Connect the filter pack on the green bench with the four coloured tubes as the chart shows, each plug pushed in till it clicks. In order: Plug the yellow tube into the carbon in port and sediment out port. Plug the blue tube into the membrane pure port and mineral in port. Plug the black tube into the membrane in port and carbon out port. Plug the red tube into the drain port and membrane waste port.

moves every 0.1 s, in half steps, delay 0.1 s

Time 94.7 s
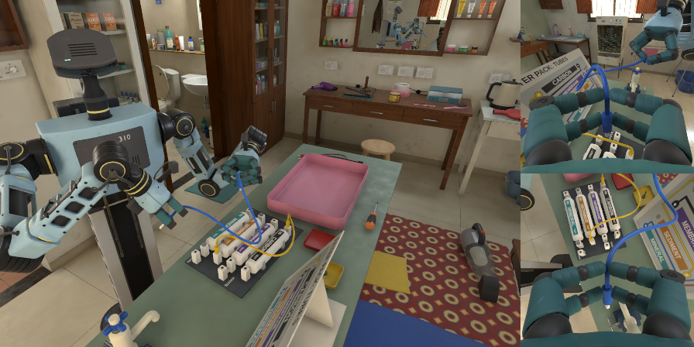C529 R448615402540586533563500423002t519491610i519509607m481512608r481488608e367614372 L483610434480522404402500520003t519509609i519490609m481488609r481512609e449655511

B501499508
B502498521
B503496535
B504495548
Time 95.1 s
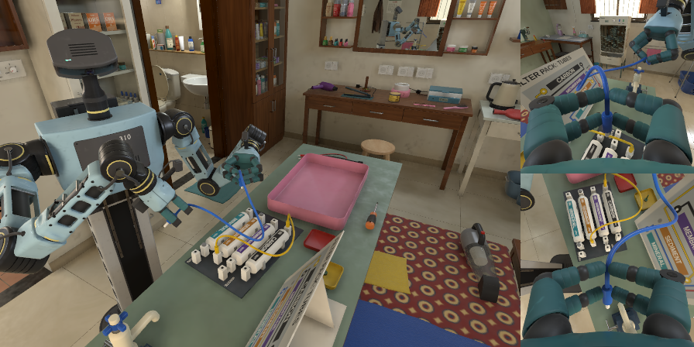C529 R452615405538586535568500427002t519491610i519509607m481512608r481488608e373614370 L485610439486522403401500514003t519509609i519490609m481488609r481512609e447655514

B505494559
B505493566
B505493571
L496498500 B506493572
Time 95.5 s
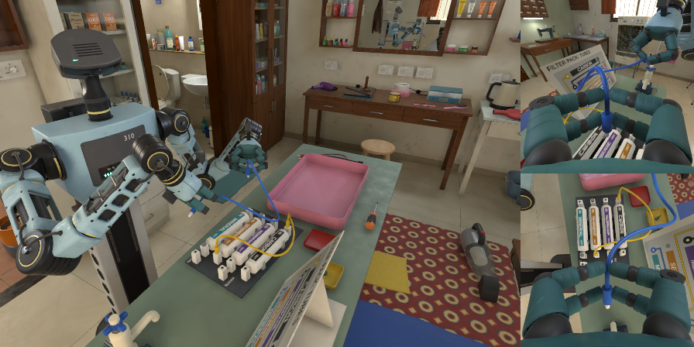C529 R465615419530586542581500441001t519491610i519509607m481512608r481488608e393614370 L490610459505522403400500495003t519509609i519490610m481488609r481512609e438655525

B506493570
B505493564
B505494555
B504496544
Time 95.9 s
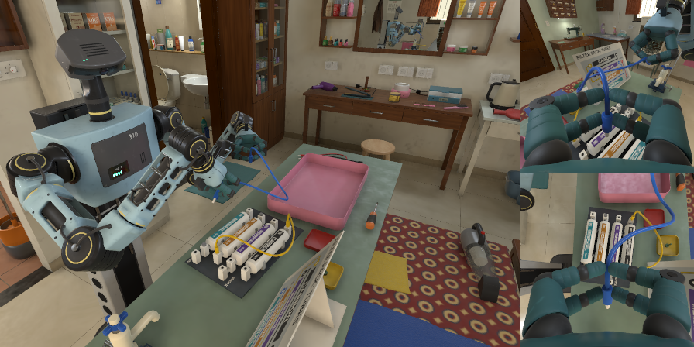C529 R475615436521586547591500459001t519491610i519509607m481512608r481488608e414614373 L491610481525522406403500474003t519509609i519490610m481488609r481512609e428655534

B502497531
R498498499 B501498516
hold
hold
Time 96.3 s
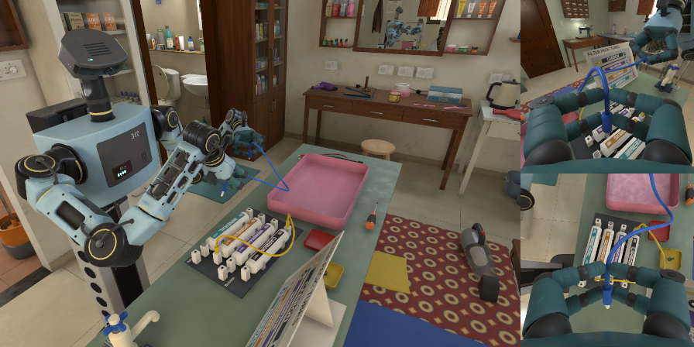C529 R476614440519586548593500463001t519491610i519509607m481512608r481488608e420614374 L491610486530522407405500470003t519509609i519490610m481488609r481512609e424655536

hold
hold
hold
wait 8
R497504497508496496500 L497506501498498499500
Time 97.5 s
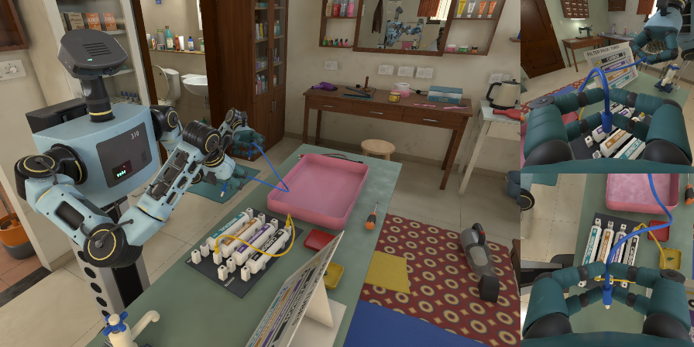C529 R476614440519586548593500463001t519491610i519509607m481512608r481488608e420614374 L491610485529522407405500470003t519509609i519490610m481488609r481512609e424655536

R496510494517492494500 L497512503496496499500
R495520492529488490500 L493524506494492498500
R494528487537486488500 L491532507493490497500
R494540483545484487500 L490544509491488497500
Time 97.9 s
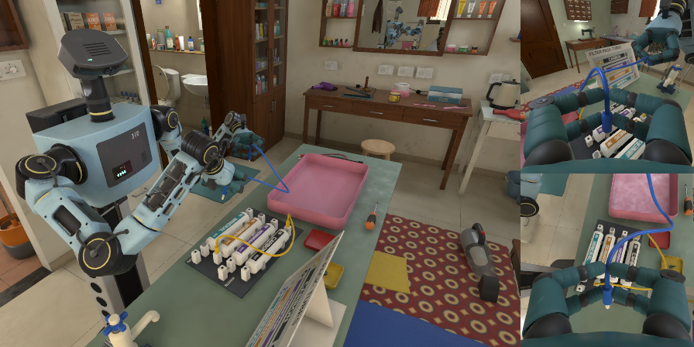C529 R476617439520577561595500469001t519491610i519509607m481512608r481488608e414621372 L491614486533519408406500466003t519509609i519490610m481488609r481512609e418657534

R494548481550480487500 L491554512489486494500
R495556479554480488500 L491562514489486494500
R495562479554480488500 L490566515489486494500
R495570479555480491500 L490574515491486497500
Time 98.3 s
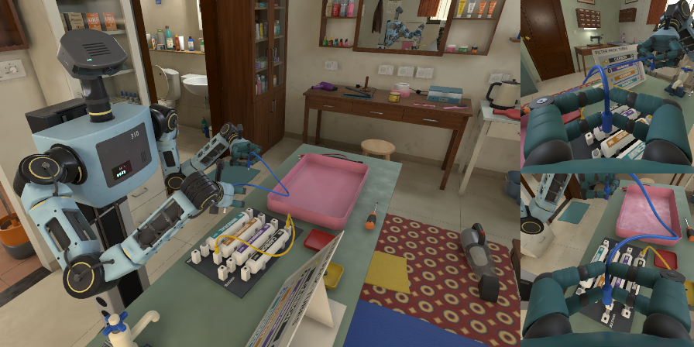C529 R475626436516553584598500481001t519491610i519509607m481512608r481488608e402635371 L490624489541511410409500458003t519509609i519490610m481488609r481512609e403659527

R497578480554480492500 L490582515491486497500
R498590478553480494500 L492592516491486495500e433492450
R498598478553480496500 L492602516491488495500e440488454
R498602482546482496500 L491604512491488495500e448486479
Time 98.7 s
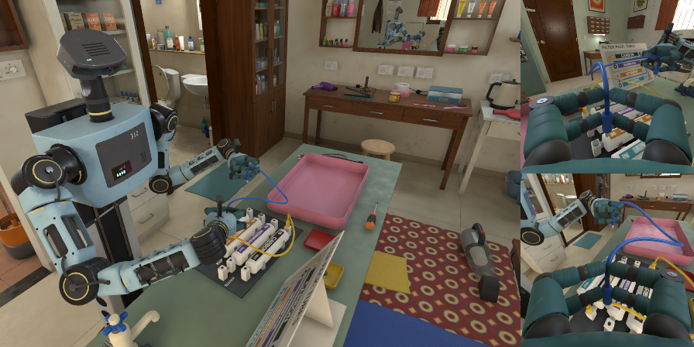C529 R475641432506522597600500494002t519491610i519509607m481512608r481488608e396643378 L489640492549504413413500451003t519509609i519490610m481488609r481512609e391658519

R497596486539486498500 L492600510493490495500e459488495
R496578492528490500500 L495580507494492498500e474492501
R497558497517492500500 L496560505e485496507
R498532499 L497534503e492498510
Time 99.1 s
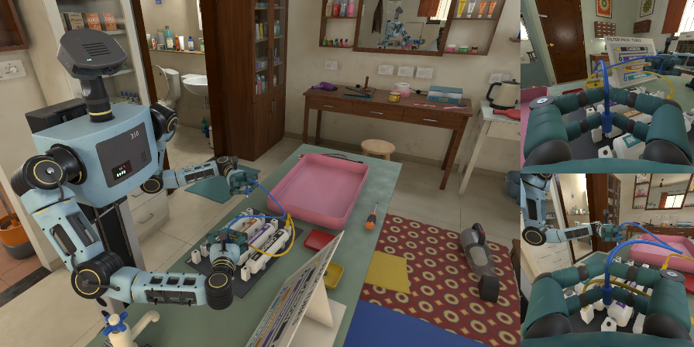C529 R474656430498500600600500502002t519491610i519509608m481512608r481488608e400645384 L488656493554500416416500446003t519509609i519490610m481488609r481512609e385656519

R497514501503498499500
R497502501500500500500
hold
hold
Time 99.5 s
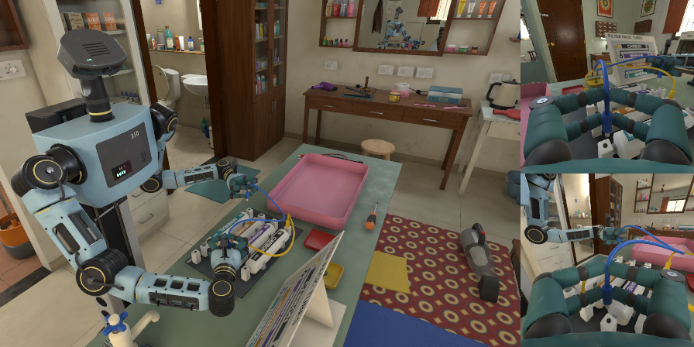C529 R474657430498500600600500502002t519491610i519509608m481512608r481488608e400644385 L488657493553500415415500447003t519509609i519490610m481488609r481512609e384656520

hold
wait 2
R500500500 L500498500
hold
hold
